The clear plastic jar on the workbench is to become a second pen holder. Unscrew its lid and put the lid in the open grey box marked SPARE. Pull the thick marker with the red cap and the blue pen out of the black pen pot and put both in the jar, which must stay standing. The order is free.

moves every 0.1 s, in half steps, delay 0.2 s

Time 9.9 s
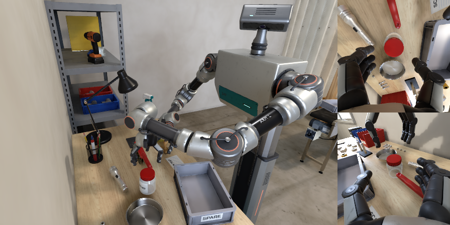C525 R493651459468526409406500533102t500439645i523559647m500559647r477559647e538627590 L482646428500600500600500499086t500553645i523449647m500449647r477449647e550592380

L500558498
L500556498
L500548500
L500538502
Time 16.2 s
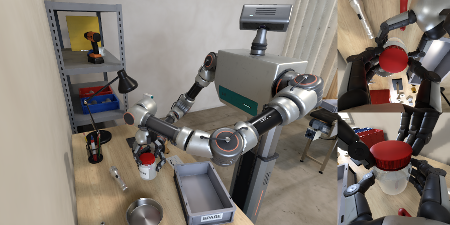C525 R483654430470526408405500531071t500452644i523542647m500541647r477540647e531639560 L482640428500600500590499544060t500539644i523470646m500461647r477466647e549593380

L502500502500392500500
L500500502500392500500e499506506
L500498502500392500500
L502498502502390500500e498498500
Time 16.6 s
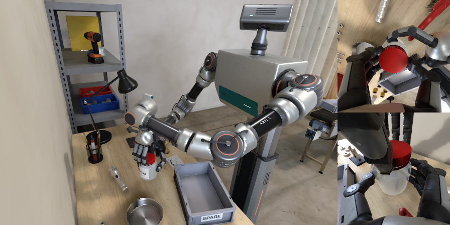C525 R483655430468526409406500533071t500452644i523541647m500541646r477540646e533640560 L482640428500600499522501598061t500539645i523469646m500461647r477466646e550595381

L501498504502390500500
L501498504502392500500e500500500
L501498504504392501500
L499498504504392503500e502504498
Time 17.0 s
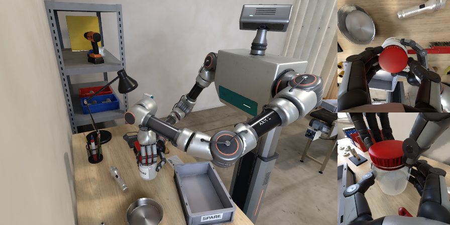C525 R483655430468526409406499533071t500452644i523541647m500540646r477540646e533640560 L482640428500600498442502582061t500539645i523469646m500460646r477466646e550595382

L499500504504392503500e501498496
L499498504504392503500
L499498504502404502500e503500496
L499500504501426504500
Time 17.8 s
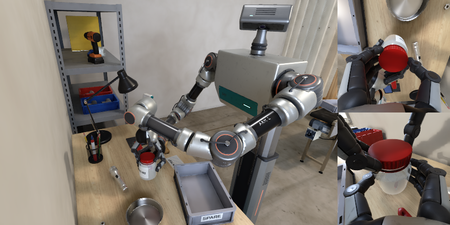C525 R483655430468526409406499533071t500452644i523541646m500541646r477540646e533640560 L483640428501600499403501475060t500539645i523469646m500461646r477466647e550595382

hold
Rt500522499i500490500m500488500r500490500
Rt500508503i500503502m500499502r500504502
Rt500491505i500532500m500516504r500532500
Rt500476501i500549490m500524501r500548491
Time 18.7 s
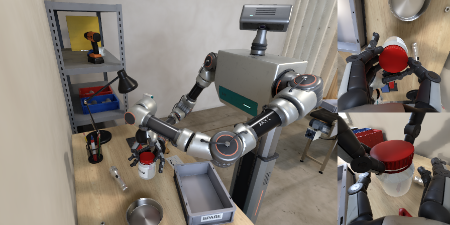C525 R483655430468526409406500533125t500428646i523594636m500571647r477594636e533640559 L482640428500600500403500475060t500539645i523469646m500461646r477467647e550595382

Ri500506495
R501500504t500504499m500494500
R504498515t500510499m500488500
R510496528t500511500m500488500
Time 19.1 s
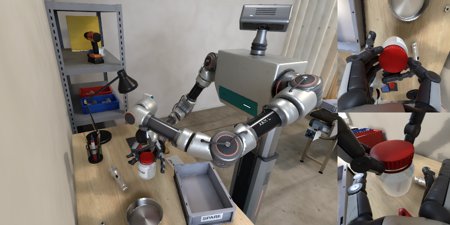C525 R483655430468526409406500533126t500427645i523602630m500572647r477603629e533640560 L482640428500600500403500475060t500539645i523469646m500461646r477467647e550596382

R514496541t500510500m500489500
R516492553t500508500m500489500 L502508502
R518490566t500506500m500489500 L502524502
R509488572501506496500t500506500m500489500 L500546500
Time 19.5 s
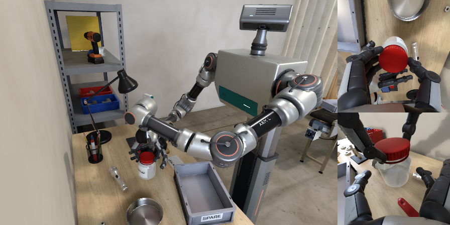C525 R486653438468526409406500533099t500439646i523602629m500556647r477603629e536638569 L482640428500600500403500475060t500539645i523469646m500461646r477467647e550596382

R491486571505512493500t500507500m500489500 L500568500
R468484564508516489500t500508499m500489500 L500574500
R448484550510520485500t500508499m500488500 L500568498
R435484542511524483500t500509500m500488500 L498552498
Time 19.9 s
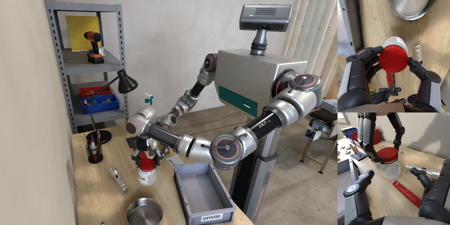C525 R484650454462531413409504541079t500446646i523602629m500543647r477603629e543636579 L482654428501600500403500475060t500539645i523469646m500461646r477467647e552601384

R429484537513526484500t500509500m500488500 L500536500
R427484537513526484500t500509500m500488500 L500526500
R427484537513528482500t500509500m500488500e486512459 L500524500
R430482535513528482500t500510500m500494500e478508458 L502522500500496500500
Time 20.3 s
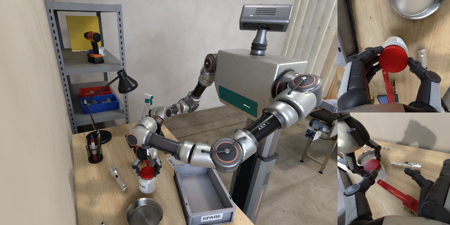C525 R469647463452543424419511557055t500456645i523602629m500529647r477603629e544639574 L482662428500600500403500475060t500539645i523469646m500461646r477467647e553604385

R428484533515526484500t500511500m500495500e465502462 L502520498500492500500
R424486533515526484500t500512500 L500520498500478500500t500475495i500507499m500515499
R424486533513526482500t500513500 L500520498500460500500
R426484533513526482500t500502499m500496499 L502518500500438500500
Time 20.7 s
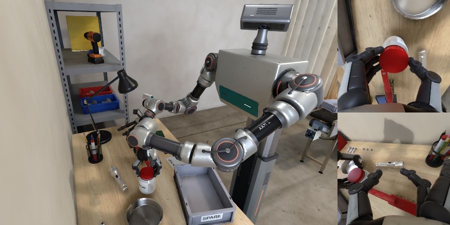C525 R453644472445556439433514573036t500467645i523602629m500521647r477603629e537639567 L482663428500600500406500467060t500540644i523470646m500462646r477468646e553604385

R426484535515526484500t500507497i500497503m500487495r500497502 L502518500500416500500
R426484535515526484500t500505500i500501500m500501500r500499500e441478464 L500518500498402500500
R424484535513526482500t500505499i500499501m500497499r500499500e441474462 L500518500498398500500
R424484533513526482500t500499501i500501499m500507502r500502498 L500518498498398500500
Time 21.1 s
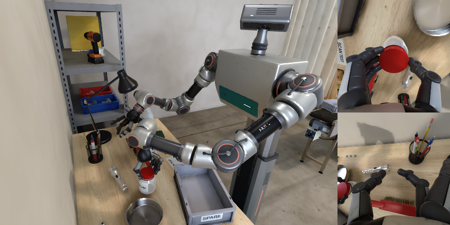C525 R438640480443569455451515586021t500475644i523602630m500514644r477600631e525635560 L482663428500600501439501421061t500540644i523470645m500461646r477467646e554607387

R424484533515526484500t500500501m500502500r500502499e430452481 L498518498498396500500e507512505
R426486531513526484500t500501501m500504501r500501500e423436498 L500518498498396500500e505510505
R426490531513524484500e425428502 L499518496498398500500e504506501
R433500526510520485500m500502501r500499501e439436499 L499518496498408498500e504506503
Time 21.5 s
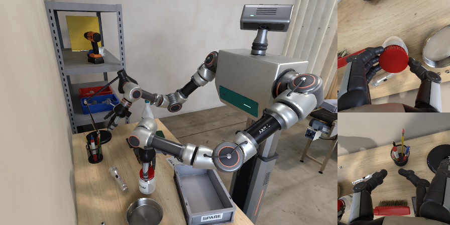C525 R422637488445579473470512595024t500476645i523601631m500518646r477603629e510625556 L482662429500600501512501401061t500540645i523470645m500461646r477467646e555609388

R445516514507514491500e458452497 L499518496498426498500
R461526502e476470498 L501508496498452500500
R474524496502502498500e488484500 L501490494498478500500
R486518496e494492501 L499472496
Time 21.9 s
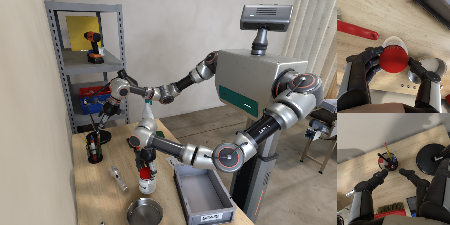C525 R411639493449584483482508598025t500478645i523601631m500520647r477602629e500614556 L482662429499600500561501421061t500539645i523470646m500461646r477467646e556610389

L498456500
L502462500
L504482501
hold
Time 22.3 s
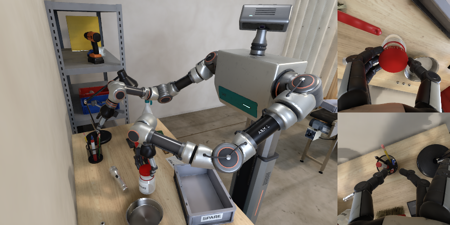C525 R409641492449585484482508598025t500478645i523601631m500520647r477602629e499613555 L482655428499600500563500423061t500539645i523469646m500460647r477466647e555608388

hold
hold
hold
hold
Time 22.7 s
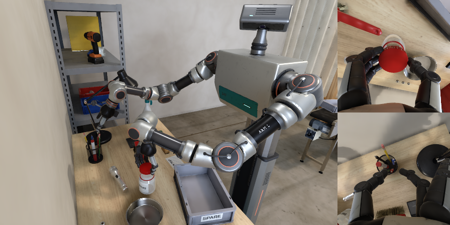C525 R409642492449585484482508598025t500478645i523601631m500520647r477602629e499613556 L482655428500600500563500423061t500539645i523469646m500460647r477466647e555608388

Re511518483
Re519532467
R498500498e523536459
Re523534455
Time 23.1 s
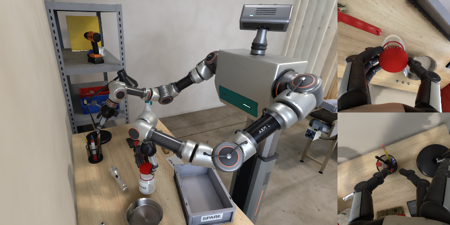C525 R409641492449585484482508598025t500478645i523601631m500520647r477602629e501616552 L482655428500600500563500423061t500539645i523469646m500460647r477466647e555608388

Re521528459
R502502500
hold
hold
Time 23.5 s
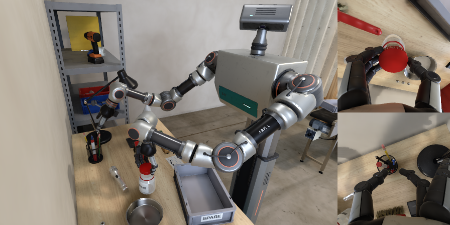C525 R409642492450585483482508598025t500478645i523601631m500520647r477602629e504622544 L482655428500600500563500423061t500539645i523469646m500460647r477466647e555608388

hold
hold
L506490499500508500500
L516480499500524500500
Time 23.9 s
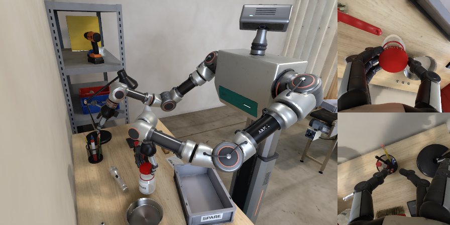C525 R409642492449585484482508598025t500478645i523601631m500520647r477602629e504622544 L483655428500600500563500422061t500539645i523469646m500460647r477466647e555608388

L536488500500552500500e514494464
L557500499500578498500e523490447
R500500500 L569506497500592498500e529492442
R498500500 L573508497502600498500
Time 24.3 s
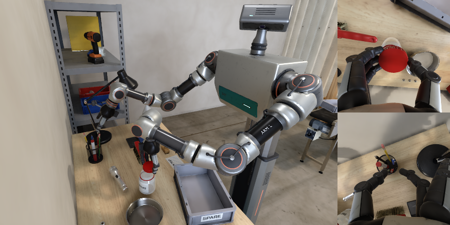C525 R409642492449585484482508598025t500478645i523601631m500520647r477602629e504622544 L492653428499600500522500402061t500539645i523469646m500460647r477466647e558607380

R494504499498498500500 L575510498500602498500
R488510498498496500500e493492507 L575510498500602498500
R480518497498494500500e488484514 L573510499500604498500
R474522496496492501500e483480516 L573508499500604498500
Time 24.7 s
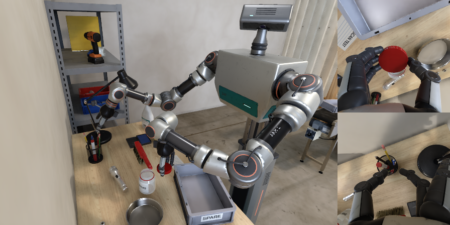C525 R407643492450585482480509598025t500478645i523601631m500520647r477602629e504621545 L508655427499600500448500415061t500539645i523469646m500460647r477466647e565606368

R474524496496492501500e484480514 L575508500501602496500
R476524496496492499500i500502498e484480512 L575508500500602498500
R483524495498494500500e487484506 L573508497500602498500
R488522496e493490503 L573508497500602498500t500477495i500509498m500517498
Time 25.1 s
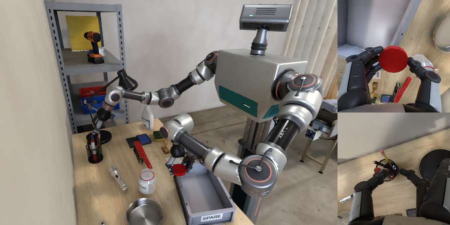C525 R401648491451584477474511596025t500478645i523601631m500520647r477602629e500616548 L525656427499600500403499476061t500539645i523469646m500460647r477466647e571603359

R493524495i500503497e496494501 L571508499500596498500
R495522495i500503497e496496501 L563508500500588498500
R494518497e496496501 L549506498500570498500
R496516497e498494502 L535504499500548498500
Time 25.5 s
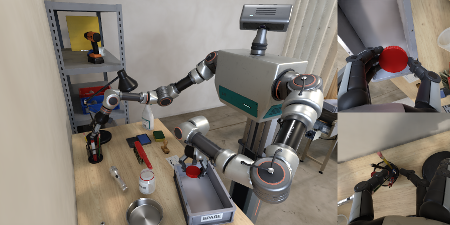C525 R400653490451584477474511596025t500478645i523601631m500520647r477602629e498614548 L538658426500600500408500539061t500539645i523469646m500460647r477466647e576599352

R498510498e498496502 L516502501500524498500
L504500501
hold
hold
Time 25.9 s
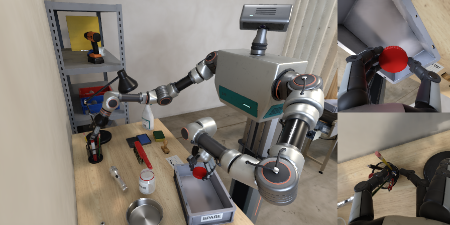C525 R399655489451584477474511596025t500478645i523601631m500520647r477602629e498614548 L543658426501600500419501558061t500539645i523469646m500460647r477466647e578598351

R502502502 L500500500
hold
hold
hold
Rt500505500i500502498m500495500 L500510500t500482497i500506499m500514498r500508498
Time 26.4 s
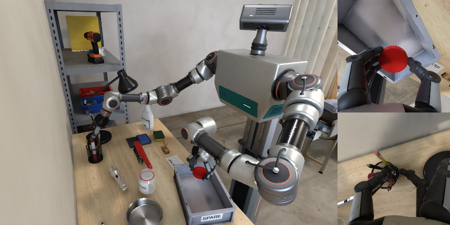C525 R400655490451584477474511596025t500478645i523601631m500520647r477602629e498614548 L543658426501600500419501558061t500539645i523469646m500460647r477466647e578598351

L500522500t500487498i500504499m500511499r500506499
Rt500505500m500495500 L500534500t500490499i500502499m500510499r500505499
Rt500505500m500495500 L500544500t500492499i500501499m500509499r500504499
Rt500505500m500495500 L502550500t500493499m500508499r500503499
Rt500505500m500495500 L500552500t500494499i500501500
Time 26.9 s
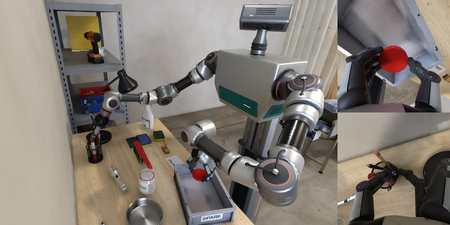C525 R399655490451584477474511596015t500482645i523600632m500515647r477602629e498614548 L542664426501600500419501558061t500539645i523468646m500460647r477466647e579601352

Rt500505500m500494500 L500550500t500494500m500507500r500503500
Rt500501500m500497500 L500548498t500494500r500502500
Rt500503498i500502498m500495497 L502540500t500495500i500500501m500506500
Rt500504498i500499501m500494497r500497503 L500532500
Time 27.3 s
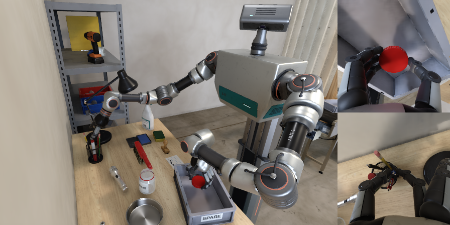C525 R399655490451584477474511596007t500486646i523600632m500511648r477602629e498614548 L543677426501600500419501558062t500540645i523468646m500460647r477466646e581606353

Rt500506498i500498502m500493497r500495504 L500524500
Ri500497502r500494505 L500520500
Rr500495504 Li500500499
Ri500498501r500495504
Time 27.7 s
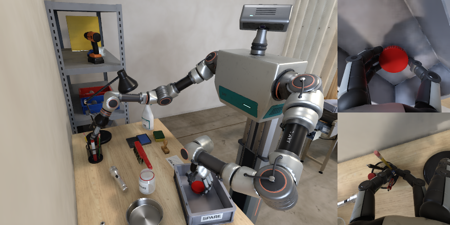C525 R399655490451584477474511596006t500487645i523597634m500511647r477598633e498614548 L543683426501600500419501558063t500540645i523468647m500460647r477466646e582608355

Ri500495503
Ri500494504 Lr500501500
R500496500t500506498i500494504m500490496 Lt500497500m500504500
R500480500i500494504m500489496r500498501 Lt500499500m500501500
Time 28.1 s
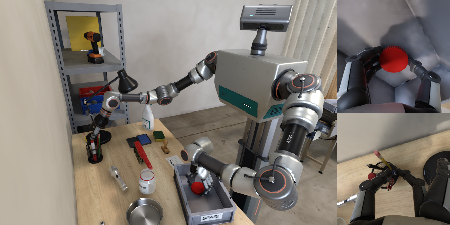C525 R399655490451584477474511596006t500487645i523592637m500511647r477593637e498614548 L543683426501600500419501558063t500540645i523468646m500460647r477466647e582608355

R500460500t500507497i500493504m500488495r500497502 Lt500501500m500499500r500499500
R500430500500504500500i500493504r500495503 Lt500501500i500498500m500499500
R500406498498508500500i500494503r500494504e473458514 Lt500502500i500497500m500498500r500498500
R501390496498512498500i500494503e468450507 Lt500503500i500497500m500497500r500497500
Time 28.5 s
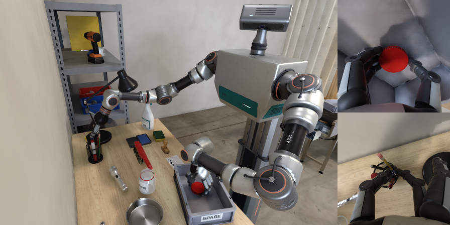C525 R400649490451584477474511596005t500488645i523585641m500510647r477591639e496611550 L543683426501600500419501558065t500542645i523468646m500459647r477465647e582608355

R505386493500512498500r500496502e472454496 L500502500t500506500i500492500m500494500r500492500
R532406475502506500500e483474493 Lt500510500i500485501m500490500r500487500
R561432457504500501500e495492495 L500496498t500507500m500493500
R584466444504492501500r500497502e505512493 L500480500m500497500r500493500
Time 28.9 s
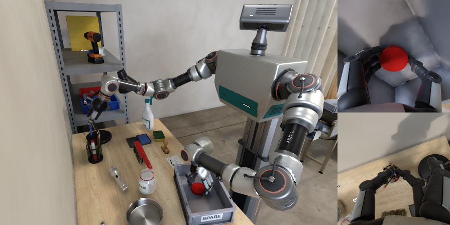C525 R403623487449584481482511598005t500488645i523579645m500510647r477584642e491603551 L543683426501600500419501558076t500547645i523459646m500453647r477457647e582608355

R595490436502486502500i500499500r500496502e511518496 L500458500
R602502433502486500500e506508503 L500430500
R602504433504486501500 L500404500
R602504433504484501500e502508486 L497390491499506504500
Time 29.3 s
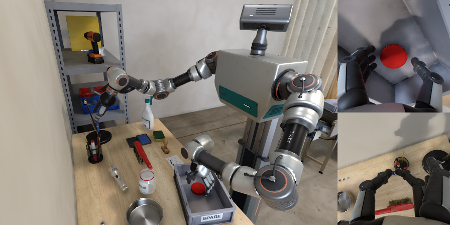C525 R422619473449583479474509596005t500488645i523578645m500510647r477580644e493605551 L543674426501600500419500558083t500551645i523451647m500450647r477451647e581604353

R602504433504484501500r500498500e496498485 L494388477498516512500
R602502431504486501500e488484486 L489402454494532525500
R604502431502486500500e486480475 L486422433490546537500
R604502431502484500500e485478467 L484438419489552543500
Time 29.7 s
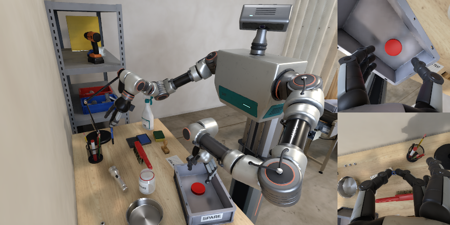C525 R441620461449583476465505594005t500488645i523578645m500510647r477578645e492604548 L541653423493600500424495565083t500551645i523451647m500450647r477451647e581592345

R604502431504484501500e485476457 L481448416489556545500
R604502431504486501500e484470449 L481454418489554543500
R602502433504486501500e483464443 L484458425490550541500
R595502438502486500500e483460441 L487468441493538533500
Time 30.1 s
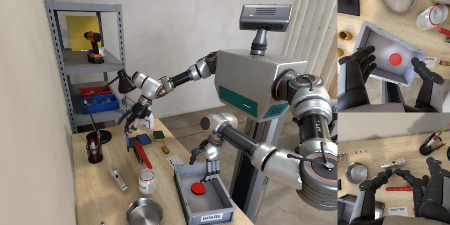C525 R467620444451583473454502589005t500488645i523578645m500510647r477578645e488599539 L536638403458591502465481592083t500551645i523451647m500450647r477451647e604578331

R583504446502488500500e489464442 L490478460497526522500
R556514464502490498500e495472457 L493488479498514512500
R527522480e499488480
R509516493500498498500
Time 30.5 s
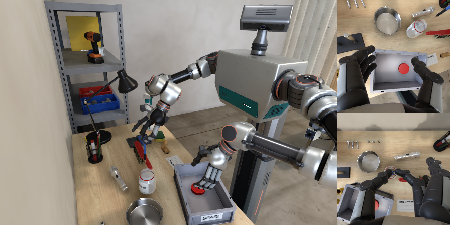C525 R483621433452582470447500585005t500488645i523578645m500510647r477578645e486591527 L533633394444582509489481598083t500551645i523451647m500450647r477451647e621572327

hold
hold
hold
hold
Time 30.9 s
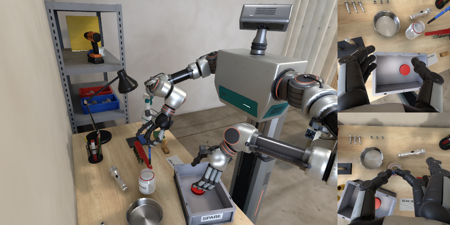C525 R485624431453583470446500584005t500488645i523578645m500510647r477578645e486591526 L533633394443582510489481598083t500551645i523451647m500450647r477451647e621572327

hold
R500518500499500504500
R500538500499500508500
R502556500498500510500
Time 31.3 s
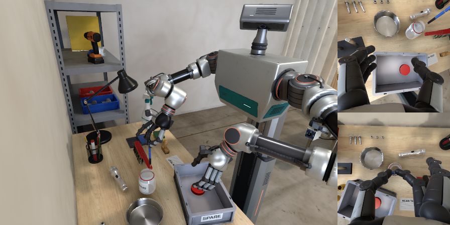C525 R485624431453583470446500584005t500488645i523578645m500510647r477578645e486592526 L533633394443582510489481598083t500551645i523451647m500450647r477451647e621572327

R506572503497500508500
R508580503497500506500
R506580503497500506500
R506568503495500505500
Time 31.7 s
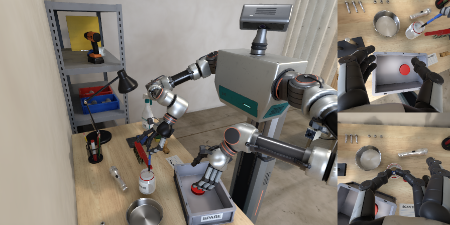C525 R486640431448579469446498584005t500488645i523578645m500510647r477578645e489599528 L533633394443582510489481598083t500551645i523451647m500450647r477451647e621572327

R507554505495500503500
R507542505497500504500
R506532503497500504500
R502518500
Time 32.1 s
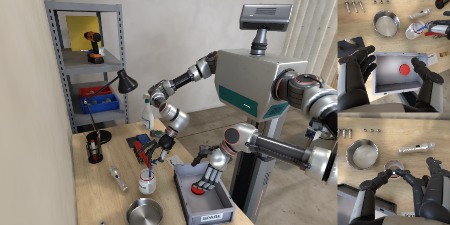C525 R487652432445577467446498584005t500488645i523578645m500510647r477578645e492605531 L533633394443582510489481598083t500551645i523451647m500450647r477451647e621572327

R500506500
hold
hold
Rt500503499m500494498
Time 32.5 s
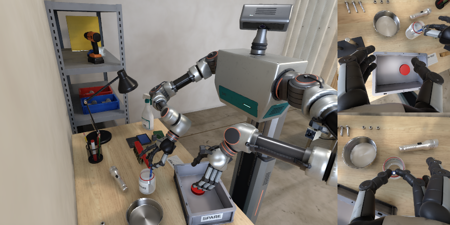C525 R488655432444576466446498584005t500488645i523578645m500510647r477578645e493606531 L533633394443582510489481598083t500551645i523451647m500450647r477451647e621572327

Rt500501500m500499500
Rt500499500m500501500
Rt500498500m500501500
Rt500497499m500502499
Ri500502499m500503499r500502499
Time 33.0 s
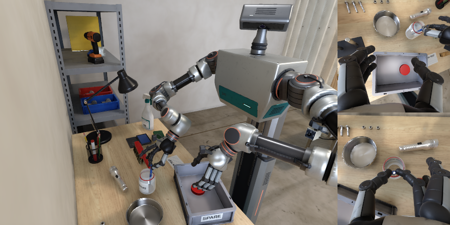C525 R488655432444576466446498584008t500487645i523578645m500512647r477578645e493606531 L533633394443582510489481598083t500551645i523451647m500450647r477451647e621572327

Rt500492500i500511495m500508500r500511495
Rt500489500i500514492m500511500r500517491
Ri500516490
Rt500494500i500513491r500513491
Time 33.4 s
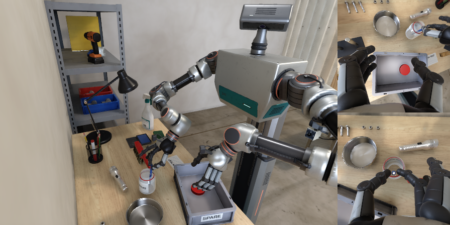C525 R488655432444576466446498584018t500482645i523584642m500517647r477584642e493606531 L533633394443582510489481598083t500551645i523451647m500450647r477451647e621572327

Ri500511492r500509493
Rr500506494
R500490500r500503497
R500474500r500502498
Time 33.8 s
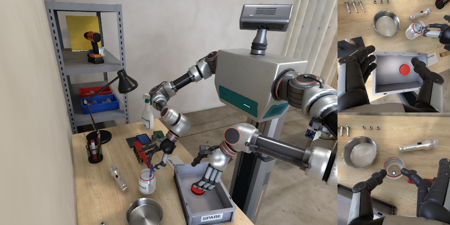C525 R488655432444576466446498584032t500474645i523600631m500524647r477600631e493606531 L533633394443582510489481598083t500551645i523451647m500450647r477451647e621572327

R493456505500502500500i500501499r500504496
R479438515r500504496
R455442529503504496500
R426464547504506490500 L500500500
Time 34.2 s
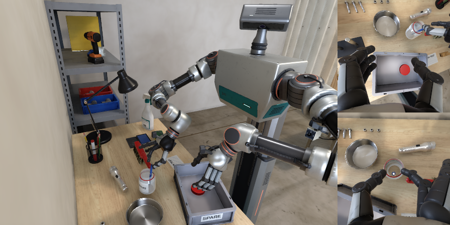C525 R486646434444576466447498585032t500474645i523602630m500524647r477599632e490602532 L533633394443582510489481598083t500551645i523451647m500450647r477451647e621572327

R406482558504508488500
R401486561506508491500
R403488562506508491500
R404486560504508490500e498480554
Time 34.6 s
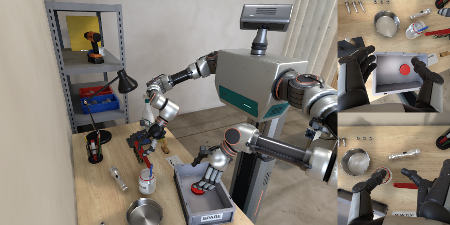C525 R470640444447580471451499587033t500474645i523602629m500524647r477599632e486594545 L533633394443582510489481598083t500551645i523451647m500450647r477451647e621572327

R404486560504508490500
R403488562504508490500
R403488562504508490500
R403488562504510490500
